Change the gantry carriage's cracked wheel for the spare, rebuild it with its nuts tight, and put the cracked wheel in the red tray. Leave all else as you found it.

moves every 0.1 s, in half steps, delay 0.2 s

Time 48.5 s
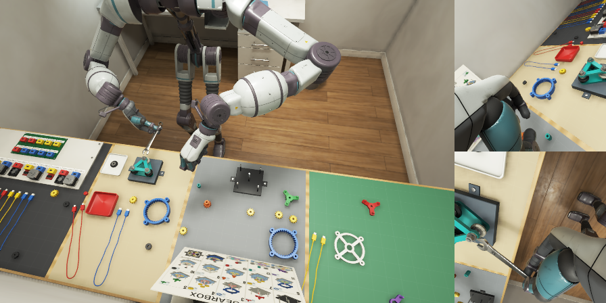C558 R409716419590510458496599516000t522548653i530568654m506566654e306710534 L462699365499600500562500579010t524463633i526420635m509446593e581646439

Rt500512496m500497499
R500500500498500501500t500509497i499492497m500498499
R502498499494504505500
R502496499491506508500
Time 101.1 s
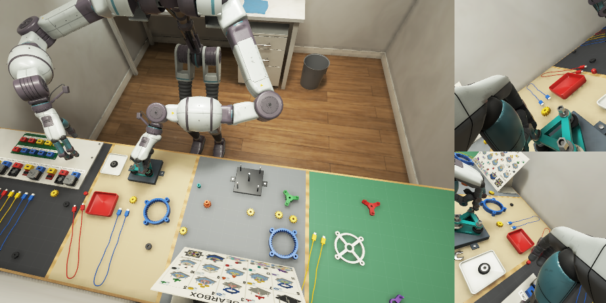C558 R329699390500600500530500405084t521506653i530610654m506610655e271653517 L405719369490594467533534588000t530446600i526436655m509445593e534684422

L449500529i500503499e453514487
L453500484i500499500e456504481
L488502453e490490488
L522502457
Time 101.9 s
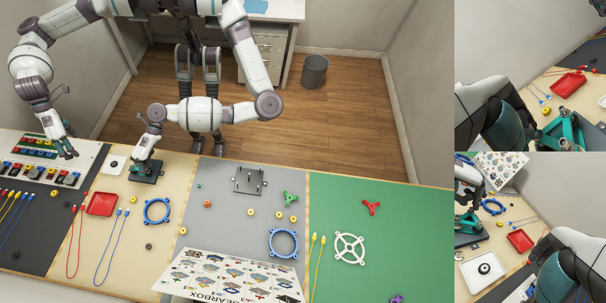C558 R329699390500600500530500405084t521506653i530610654m506610655e271653516 L404719368490594467533534588000t530446600i526438654m509445593e534684422

L449500526i500501500e455514485
L455500482i500499500e458502480
L488504450i500501500e487490487
L508500440i500501500e504484492
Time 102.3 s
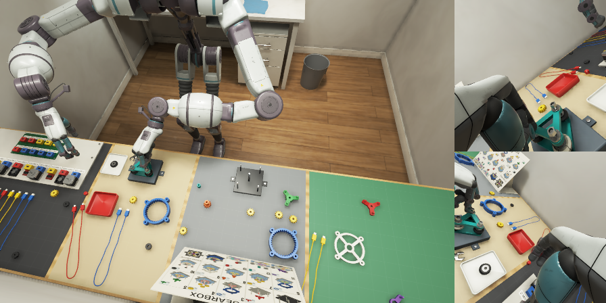C558 R329698390500600500530500405084t521506653i530610654m506610655e271653516 L402719376489594467533534588000t530446600i526440654m509445593e534686423

L508500452i500499501e502488493
L504498473i500501500
Li500501500
L499500498
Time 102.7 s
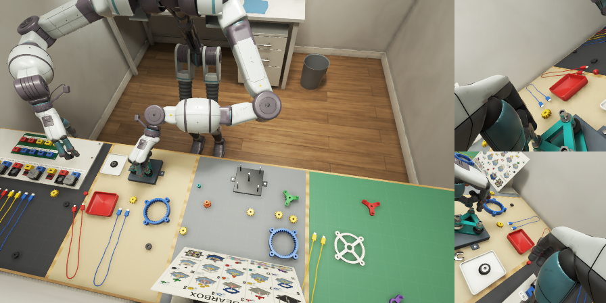C558 R330698390500600500530500405084t521506653i530610654m506610655e271653516 L402719365490594468533534588000t530445600i526440654m509445593e532684421

hold
L500498500
L501482502
L500466500
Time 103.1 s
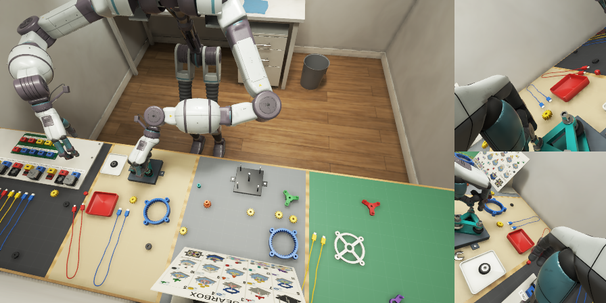C558 R329699390500600500530500405084t521506653i530610654m506610655e271653516 L402719364490594468533534588000t530445600i526440654m509445593e532684420

L500456500i500501500
L500458500e499480486
L500472500i500501500
hold
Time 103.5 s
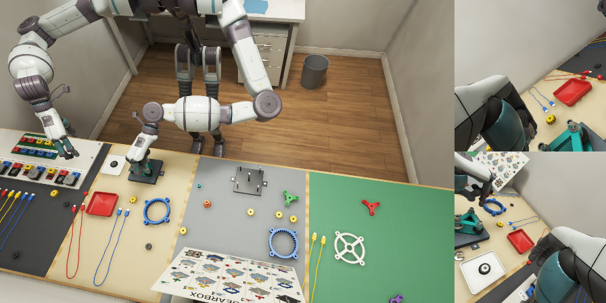C558 R329699390500600500530500405084t521506653i530610654m506610655e271653516 L402712365489594467533534588000t530445600i526440654m509445593e532682419

hold
hold
Li500499500
Lt500499509i499490503
Lt497509534i496467506
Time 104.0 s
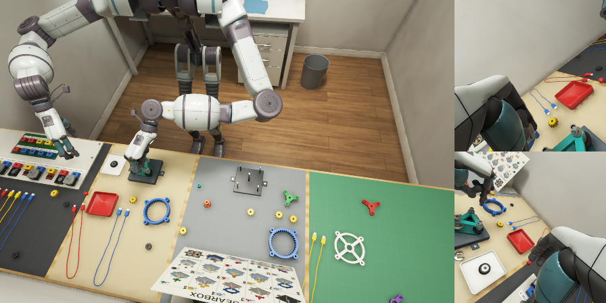C558 R329699390500600500530500405084t521506653i530610654m506610655e271653516 L402710365489594468533534588000t530445600i526441653m509445593e532680418

Lt494538551i496449503
Lt493565539i498452498
Lt495556516i499462494
hold
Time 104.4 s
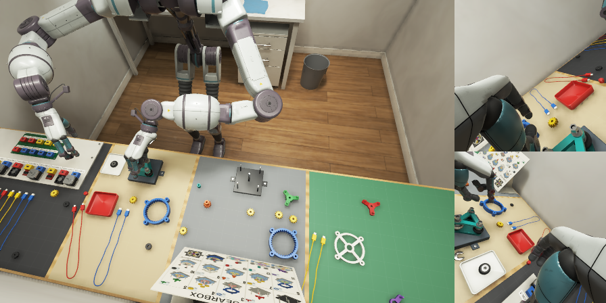C558 R329699390500600500530500405084t521506653i530610654m506610655e271653516 L402710365489594468533534588025t525468646i522399659m509445593e532680418

Lt499511497
hold
Lt500502500
hold
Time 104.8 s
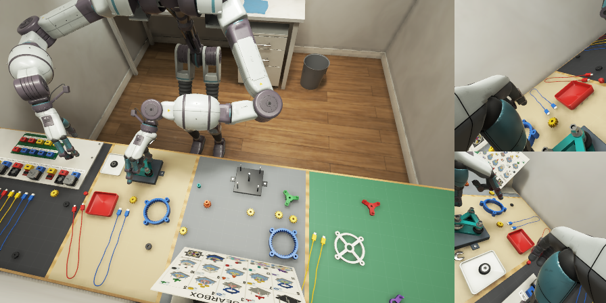C558 R329699390500600500530500405084t521506653i530610654m506610655e271653516 L402710365489594468533534588084t521512652i521371653m509445593e532680418

hold
hold
L500500500502502499500t500494502i500502501
L500502500503504500500t500490501i500505501
L500502500504506499500t500488501i500508502
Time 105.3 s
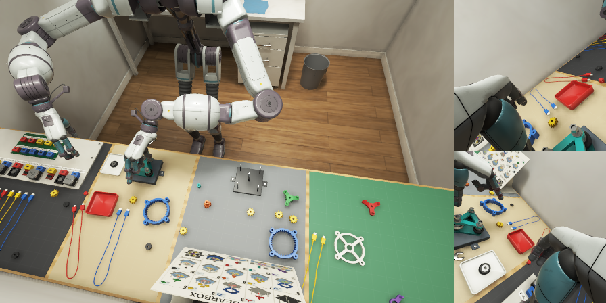C558 R329699390500600500530500405084t521506653i530610654m506610655e271653516 L402710365489594468533534588085t521514652i521371653m509445593e532680418

L501504502506508498500t500489500i500509501
L501502502506510498500t500490499i500510500
L503504503506512498500t500490500i500510500
L503504503507514497500t500491499i500509500
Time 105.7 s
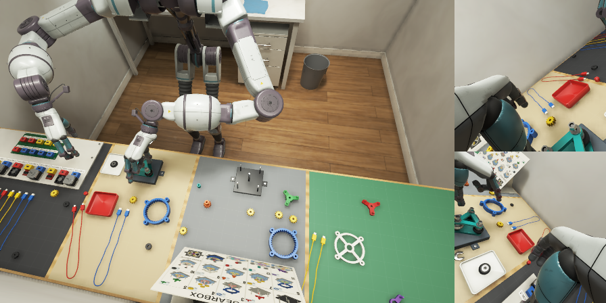C558 R329699390500600500530500405084t521506653i530610654m506610655e271653516 L402710365489595471537531588067t522500653i521380655m509445593e533679418

L500504503510516497500t500490494i500510498
L500504503512518496500t501489486i500510492
L503506503512518493500t502490483i501510487
L503508503512518493500t502494487i503509484
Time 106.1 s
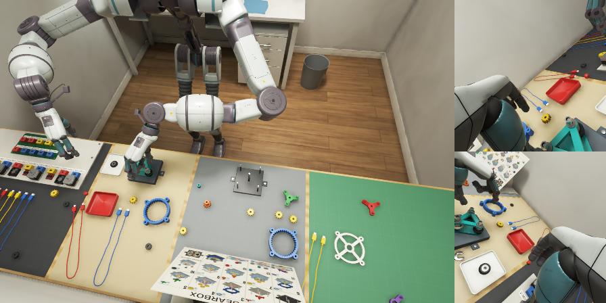C558 R329699390500600500530500405084t521506653i530610654m506610655e271653516 L402711366489596475544527586050t522489653i522392655m509445593e535676417

L501506504511518494500t501494493i503509488e507472489
L501506504511518494500t500492497i502509494
L500504503511518494500t500490499i501509499
L499508506512518493500i500505500
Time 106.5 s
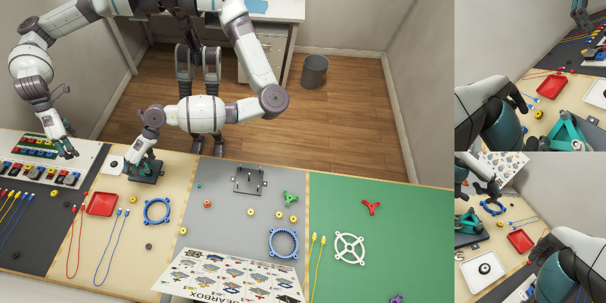C558 R329699390500600500530500405084t521506653i530610654m506610655e271653516 L403713367492599486558516580028t524476634i524408636m509445593e537671415

L500506503511516494500i500505500
L500504503508514494500t500501500i500503500
L500506503506512495500t500501500
L500504503506510495500t500499500i500501500
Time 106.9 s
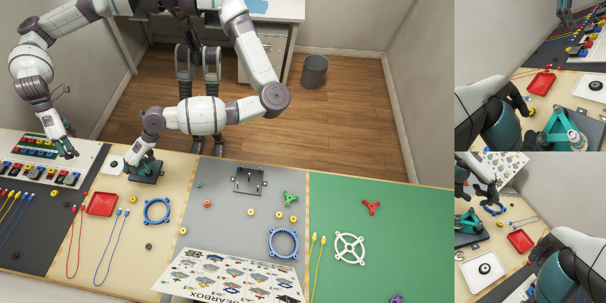C558 R329699390500600500530500405084t521506653i530610654m506610655e271653516 L403714368495600494568508573014t524466633i526417635m509445593e537667413

L501504502505508496500t500500499i500502499
L500502503505508496500t500496498i501505498m500501497
L500504503503506497500t500500501i500500501m499500500
L500510500t500498500i500501500m500500499
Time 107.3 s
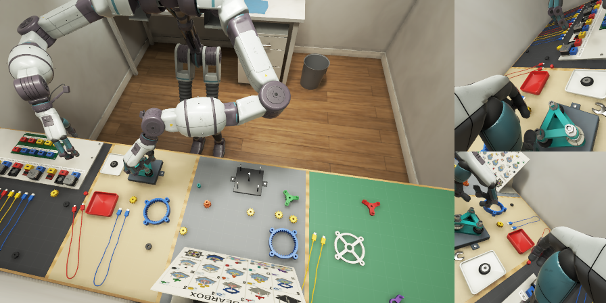C558 R329699390500600500530500405084t521506653i530610654m506610655e271653516 L403715369499600498573503568013t524466633i526419635m509445593e536665412

L500518500t500500501i500497501m500500501
L500522500i500498500m500500501
L500520500
L500520500
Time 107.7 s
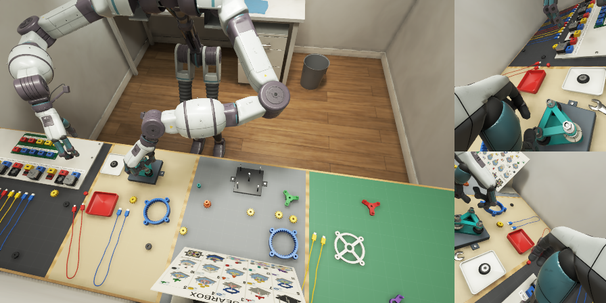C558 R329699390500600500530500405084t521506653i530610654m506610655e271653516 L403717369500600499575501566010t524464633i526421635m509445592e536665412

L500516500e499500498
L500510500e500496497
Le499498498
hold
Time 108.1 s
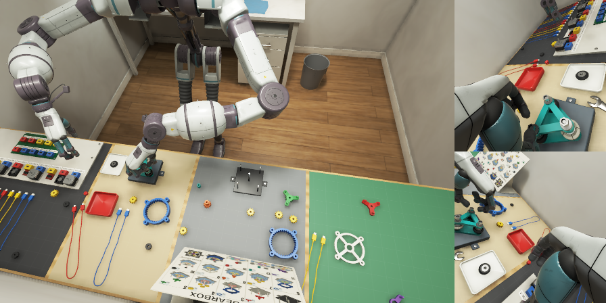C558 R329699390500600500530500405084t521506653i530610654m506610655e271653516 L403721369500600499575501566012t524464633i526419635m508446593e535667412

hold
L501502502
L500502503
hold
hold
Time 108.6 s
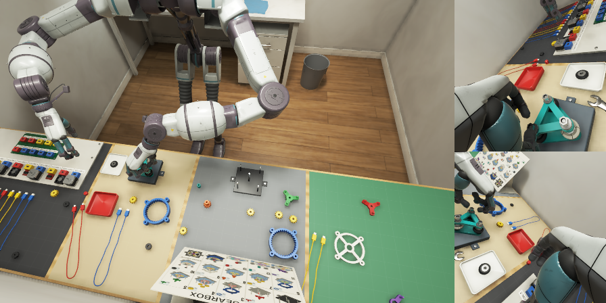C558 R329699390500600500530500405084t521506653i530610654m506610655e271653516 L403722369500600499575501566012t524464633i526419635m508446593e536666412

hold
Lt500497500i500503500
Lt500495500i500505500
hold
Li501505500
Lt500498500i501505500
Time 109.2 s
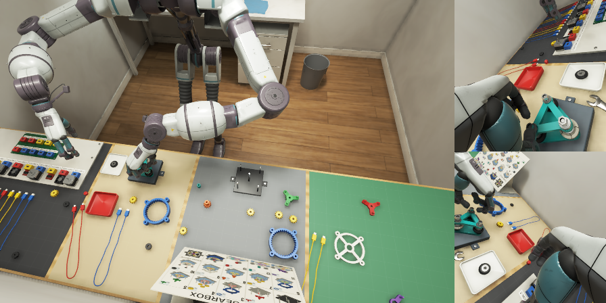C558 R329699390500600500530500405084t521506653i530610654m506610655e271653516 L403722369500600499575501566008t524462633i526422635m508446593e536666412

Lt500498500i501505500
Lt500497500i500505500
Lt500496500i500505500
Lt500501500i500505500
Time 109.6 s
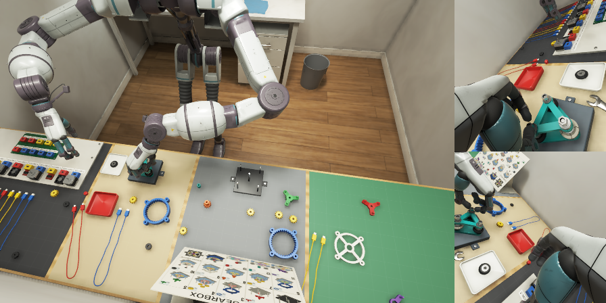C558 R329699390500600500530500405084t521506653i530610654m506610655e271653516 L403722369500600499575501566002t524459633i527427635m508446593e536666412

Lt500499499i500501499
Lt501496498i501503498m500500498
Lt501493497i501504497m500501496
hold
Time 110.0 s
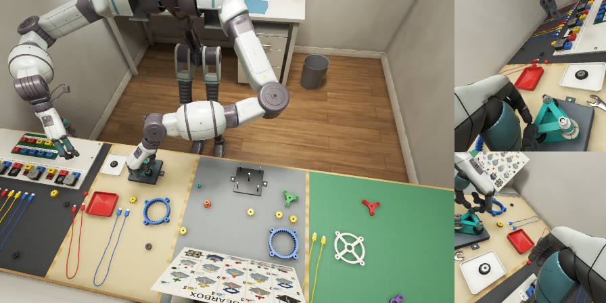C558 R329699390500600500530500405084t521506653i530610654m506610655e271653516 L403722369500600499575501566000t524459634i527431636m508446593e536666412

Lt501493497i501506497m500500496
Lm500500496
Lm500500496
Lm500500496
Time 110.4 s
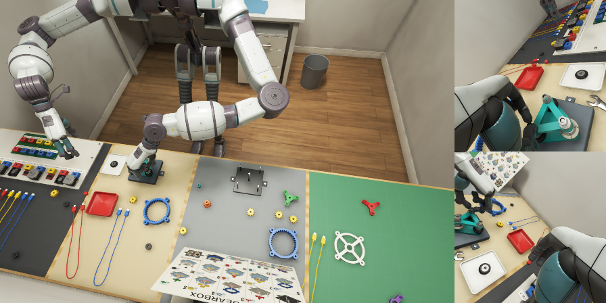C558 R329699390500600500530500405084t521506653i530610654m506610655e271653516 L403722369500600499575501566000t524458633i527430636m508446588e536666412

L500496500
L500488500m500500496
L502478499
L502474499m500499497
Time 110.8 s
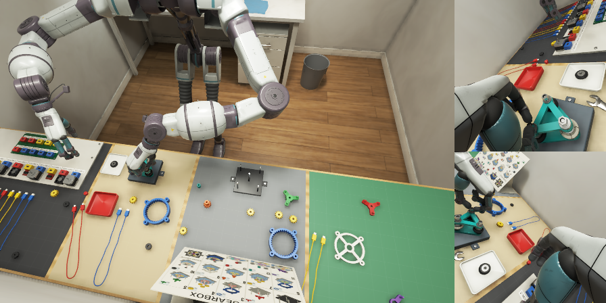C558 R329699390500600500530500405084t521506653i530610654m506610655e271653516 L403722369500600499575501566000t524458634i527430636m509446583e536666412

L507478499502496499500
L513486500502490499500
L524494498500482500500
L536498499500474500500
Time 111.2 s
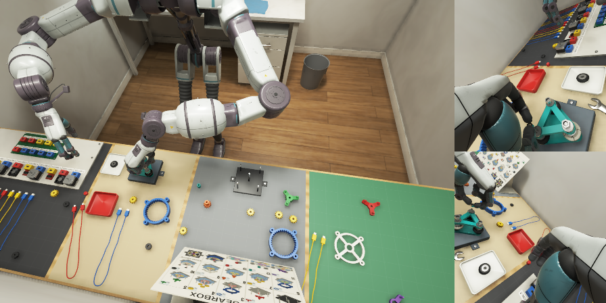C558 R329698390500600500530500405084t521506653i530610654m506610655e271653516 L404717369500600499574500567000t524458634i527430636m509445580e536664411

L547500501502466499500
L551500500500464497500
L548502499499464498500e521504514
L544508500499468498500
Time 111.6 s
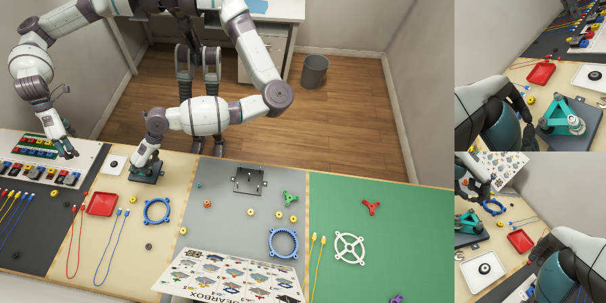C558 R329699390500600500530500405084t521506653i530610654m506610655e271653516 L410716369500600500562500579000t524458634i527430636m509445579e540666414

L537524498500472497500
L530550499502478499500
L520572499502484499500
L511584501e499534518
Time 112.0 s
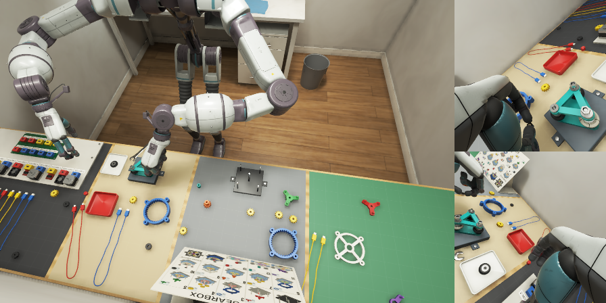C558 R329698390500600500530500405084t521506653i530610654m506610655e271653516 L420718369501600500542500591000t524458634i527430636m509445579e544668417

L503578500e496528514
L498564501e496522511
L498546501
L498528501
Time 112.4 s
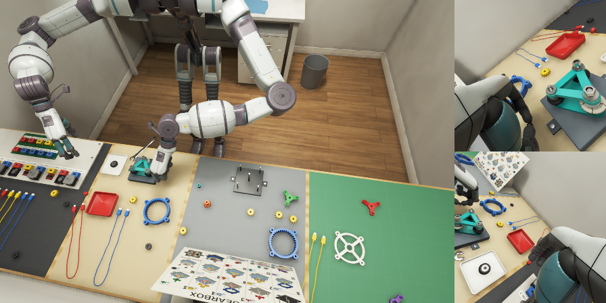C558 R329699390500600500530500405084t521506653i530610654m506610655e271653516 L423734369501600501535499594000t524458634i527430636m509445579e544674421

L501516502
hold
hold
hold
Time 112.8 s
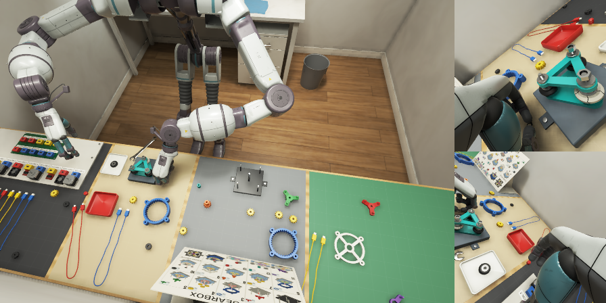C558 R329699390500600500530500405084t521506653i530610654m506610655e271653516 L422741369501600501535499594000t524458634i527430636m509445579e544677422

Lt501495498i501505498m500499499
L499498498t500498499i500502499m500500499
L499496498t500501500i500499500m500501500
L500492500m500501501
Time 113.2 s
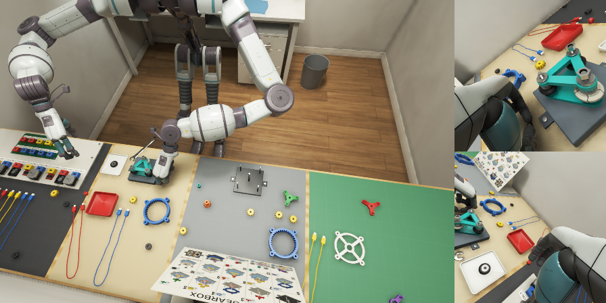C558 R329699390500600500530500405084t521506653i530610654m506610655e271653516 L422741369501600501535499594000t524458634i528431636m509444579e544677422

L500474500t500501500i500498500
L500450500t500503500i499494500m500500505
L500420500t500506500i499491500m500500507e506464482
L497406500t500507500i499492500m500501509e502458477
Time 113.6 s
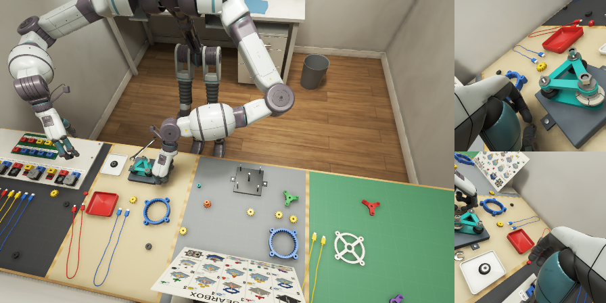C558 R329699390500600500530500405084t521506653i530610654m506610655e271653516 L422737369501600501535499594001t524459634i527429636m509445580e544677422

L484408500500494500500t500504500m500500507e485466471
L466428502500486500500t500501500m500500505e459484469
L437458508499474498500t500499500m500499503e420508462
L414480508499466498500e386522461
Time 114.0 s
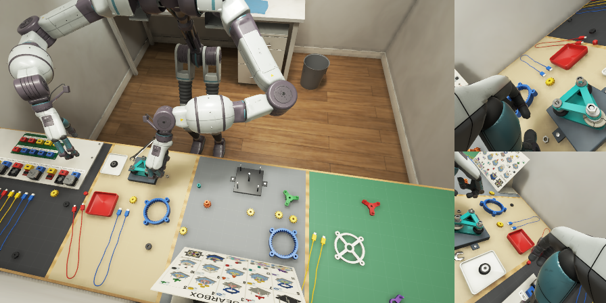C558 R329699390500600500530500405084t521506653i530610654m506610655e271653516 L421720369500600500533500595012t524465634i526420636m509446590e544670418

L394496512500458497500m500500501e358534461
L388496511499456498500m500500501e345532468
L398500511499460498500e356526478
L418504510497468497500e382518488
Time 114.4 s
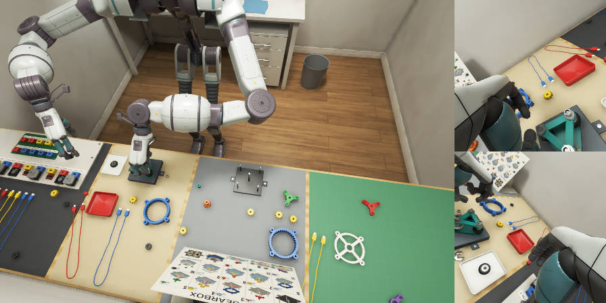C558 R329699390499600500530500405084t521506653i530610654m506610655e271653516 L403715371500600500508500600011t524465633i526420636m509446592e524673411

L448518506499478498500
L473534504497488500500
L490536500
L497528500
